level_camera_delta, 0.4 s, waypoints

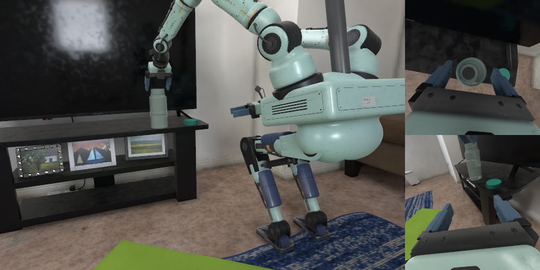R 150 184 1222, -98 19 -1, -1 0 100, 94. L -215 61 1241, -23 82 53, 92 0 39, 90. Camera 670, 0 23 97, 100 1 0

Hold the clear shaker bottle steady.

R500500500500500500500 L498509505500500500500
